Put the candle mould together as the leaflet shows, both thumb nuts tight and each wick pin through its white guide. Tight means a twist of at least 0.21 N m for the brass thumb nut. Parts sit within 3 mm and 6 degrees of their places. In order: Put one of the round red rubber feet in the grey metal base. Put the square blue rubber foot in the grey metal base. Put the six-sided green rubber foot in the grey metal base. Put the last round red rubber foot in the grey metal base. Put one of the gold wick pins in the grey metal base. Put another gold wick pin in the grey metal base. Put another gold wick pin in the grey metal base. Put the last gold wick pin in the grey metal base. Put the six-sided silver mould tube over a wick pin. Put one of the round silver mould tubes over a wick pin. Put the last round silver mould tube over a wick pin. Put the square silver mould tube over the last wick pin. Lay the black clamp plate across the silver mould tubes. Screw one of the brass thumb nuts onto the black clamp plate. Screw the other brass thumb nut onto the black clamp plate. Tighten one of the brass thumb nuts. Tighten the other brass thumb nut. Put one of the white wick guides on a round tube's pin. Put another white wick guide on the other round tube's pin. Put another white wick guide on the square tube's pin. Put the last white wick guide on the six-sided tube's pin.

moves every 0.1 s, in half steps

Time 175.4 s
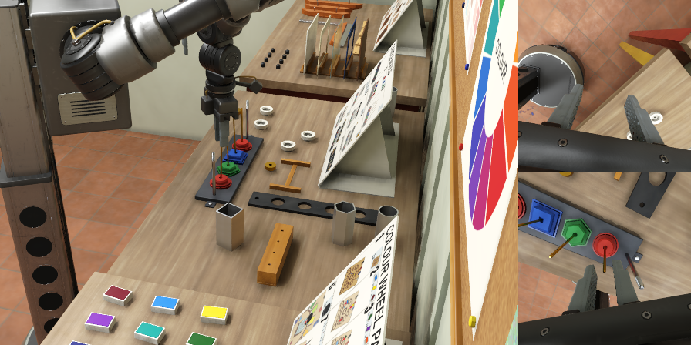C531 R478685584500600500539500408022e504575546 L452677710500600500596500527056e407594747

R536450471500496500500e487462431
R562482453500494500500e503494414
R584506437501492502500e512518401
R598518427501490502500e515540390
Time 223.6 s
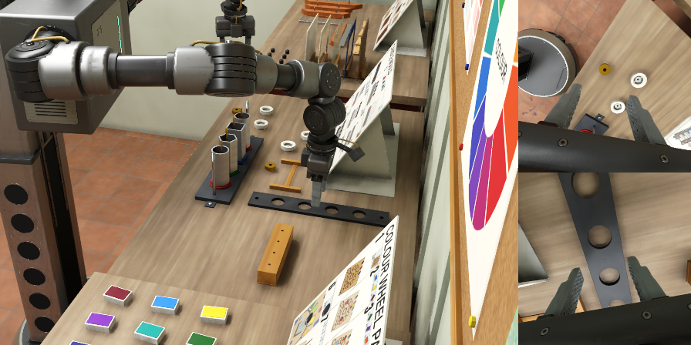C531 R536711561500600500475500403060e485620533 L482677693500600500599500514061e451591742

R502518499500500500516
R504534499
R502540499
R502534499
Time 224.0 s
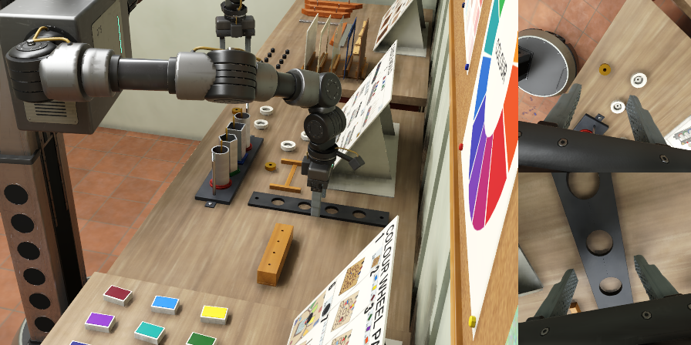C531 R536718561500600500475500403076e485624535 L482677693500600500599500514061e451591742

R499518498
R499506498
hold
hold
R500500500500500500460
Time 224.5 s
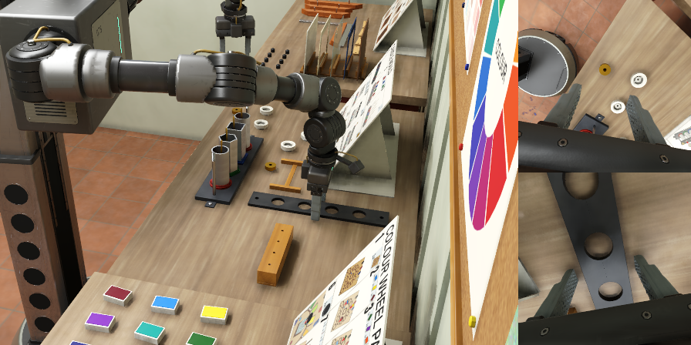C531 R537719561500600500475500403076e485626535 L482677693500600500599500514061e451591742

R500500500500500500460
R500498500500500500460
R498498501500500500460
R500500500500500500460
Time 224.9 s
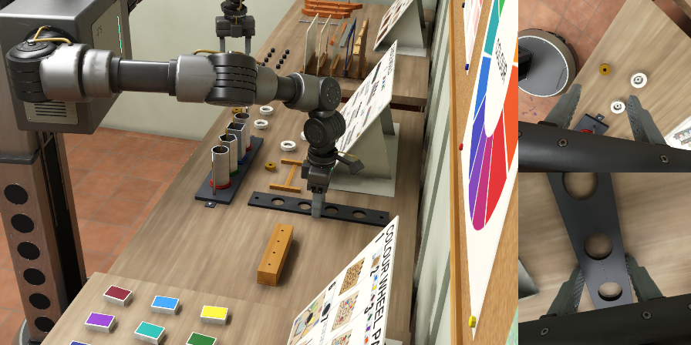C531 R537719561500600500475500403056e485626535 L482677693500600500599500514061e451591742

R500500500500500500490
R500496500500500500490
R496478499500498500490
R489456497500496500500
R465438493500486500500e495438445
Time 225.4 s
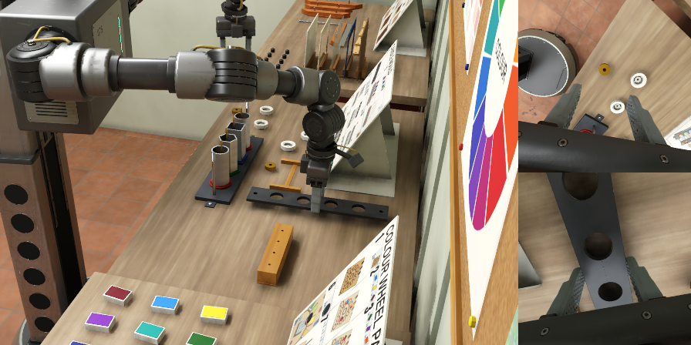C531 R535714560500600500478500403056e485622533 L482677693500600500599500514061e451591742

R435430491500474500500e487426425
R409426493500460500500e480426414
R392428499501450502500e474428422
R387428511501444502500e474432445
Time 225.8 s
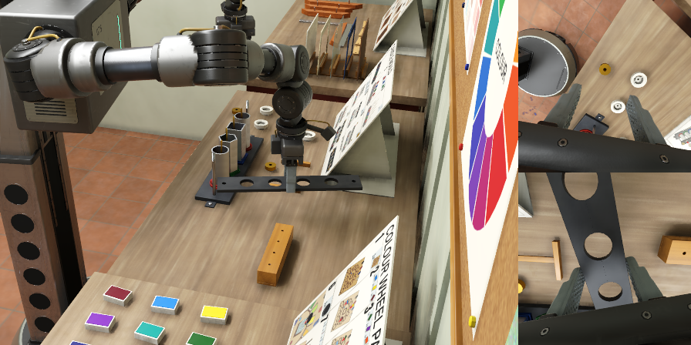C531 R515699560501600500509500400056e481607517 L482677693500600500599500514061e451591742

R390424523501440502500e474432468
R397420540499438502500e479432491
R405424554499436504500e484434517
R416440571499432502500e492444544
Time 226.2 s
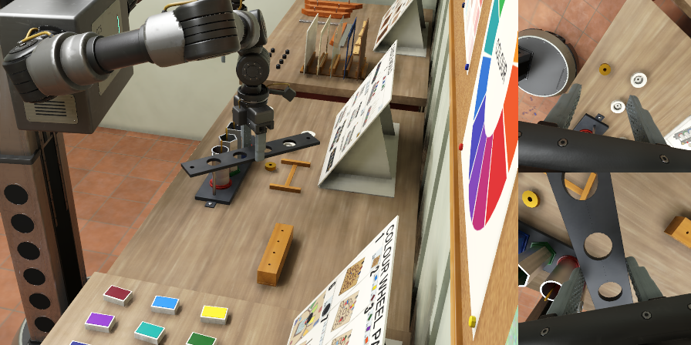C531 R495683569501600500553499415056e476593514 L482677693500600500599500514061e451591742

R429460587501430502500e498456567
R444480603501432502500
R457492618501432502500
R472500620500438500500
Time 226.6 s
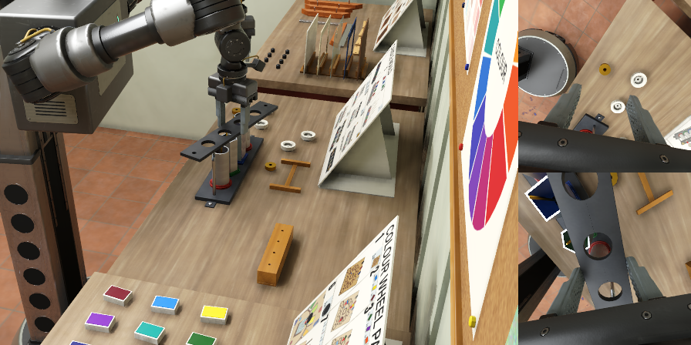C531 R483680591500600500587500451056e477587531 L482677693500600500599500514061e451591742

R487504614500448500500
R495506591500462500500
R498508561502476499500
R501504527502490499500
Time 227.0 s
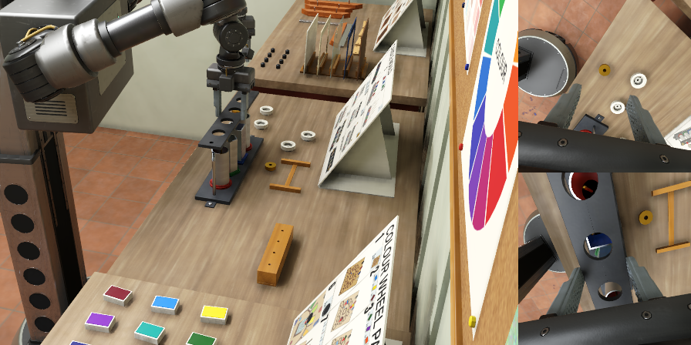C531 R482682608500600500597500475056e477588550 L482677694500600500599500514061e451591742

R502502506
hold
R499498498
hold
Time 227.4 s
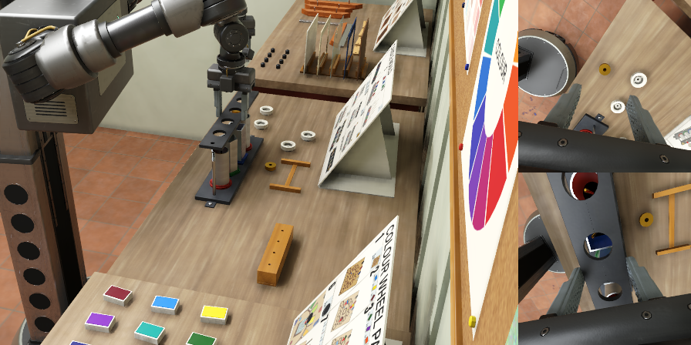C531 R483682608500600500597500475056e477588551 L482677693500600500599500514061e451591742

hold
R500510500500498500500
R500524500
R500528500
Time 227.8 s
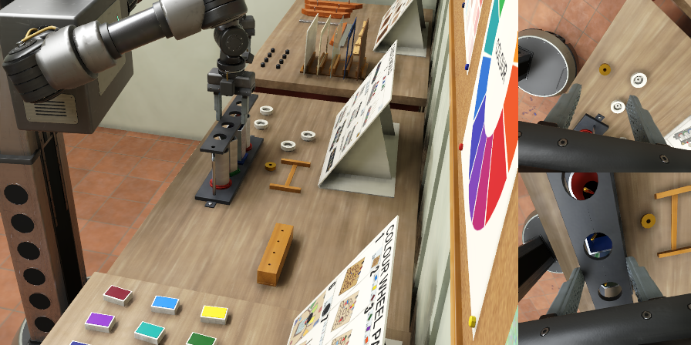C531 R483685608500600500597500476056e478590552 L482677693500600500599500514061e451591742

R500520500
R498510501
R498502501
hold
hold
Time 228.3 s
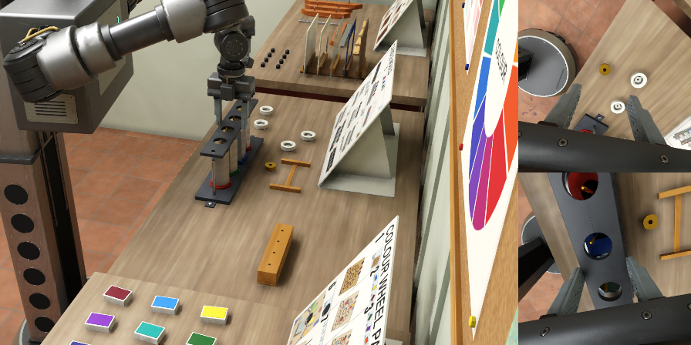C531 R483688608500600500597500476056e479592552 L482677693500600500599500514061e451591742

R500506500
R500514500
R498518501
R500516500
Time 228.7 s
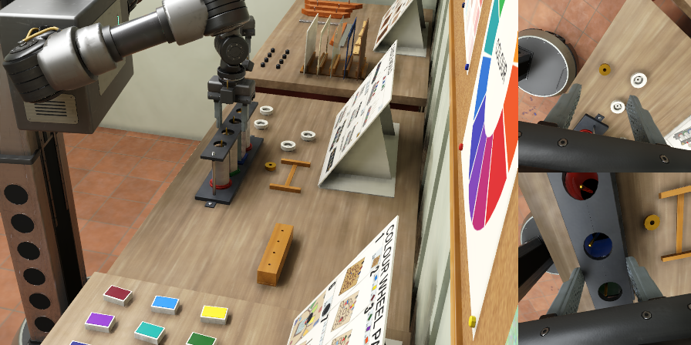C531 R483690608500600500597500476056e479594553 L482677693500600500599500514061e451591742

R500510500
hold
hold
hold
R499502498500500500520
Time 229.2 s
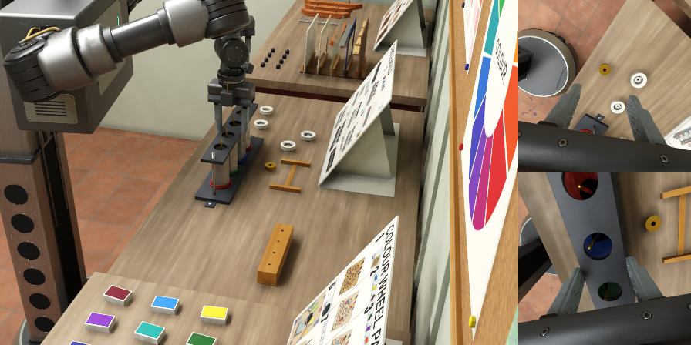C531 R483692608500600500597500476056e480595553 L482677693500600500599500514061e451591742

hold
hold
hold
R498496501
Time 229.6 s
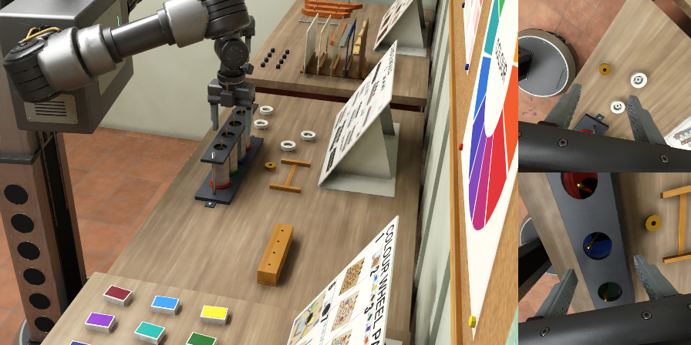C531 R483692608500600500597500476076e480596553 L482677693500600500599500514061e451591742

R500476500
R504456501500498500500
R518450499500488500500
R537454498500474500500
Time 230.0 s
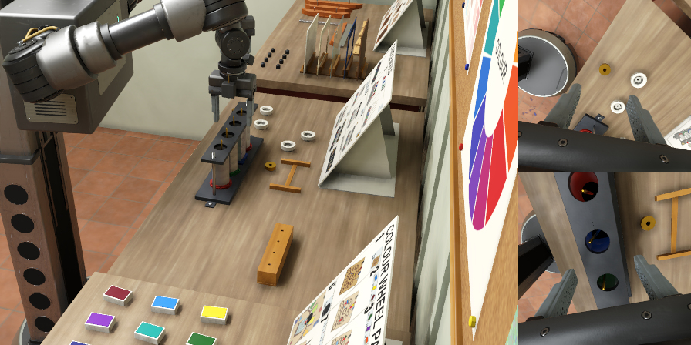C531 R484685608500600500598500479076e478591552 L482677693500600500599500514061e451591742

R563472497500458500500e488472508
R582492497500446500500
R587506498500444500500
R579516499500448500500
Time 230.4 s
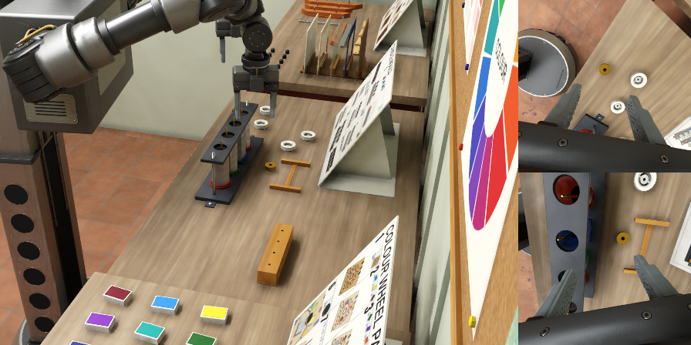C531 R500682608500600500599500514076e476587555 L482677693500600500599500514061e451591742

R555544497500464500500
R531574498499478498500
R514598498
R504606501e523586502
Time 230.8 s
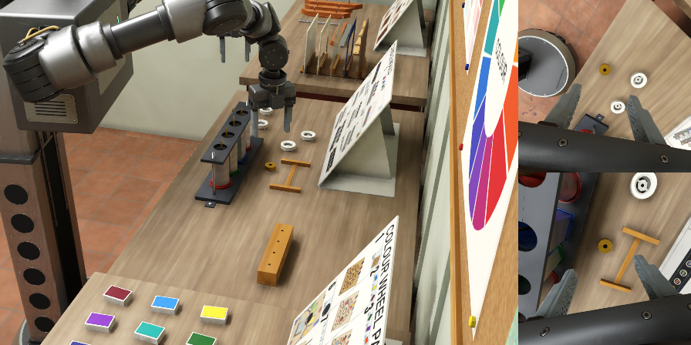C531 R508696608500600500594500533076e479597560 L482677693500600500599500514061e451591742

R500588500
R498562499500500500500
R498530501
hold
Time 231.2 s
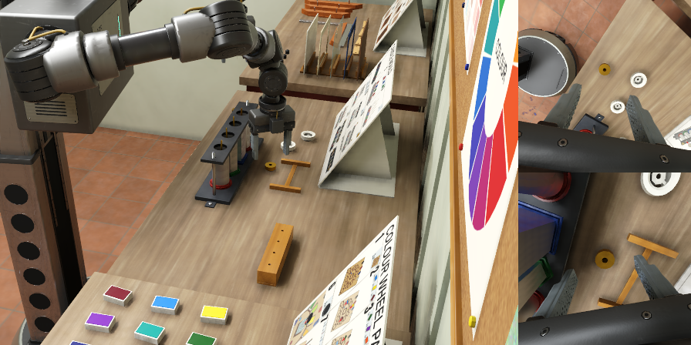C531 R508710608500600500594500533076e481609560 L482677693500600500599500514061e451591742

hold
hold
R501506498500492500468e504512491
R501514498500484500500e506524490
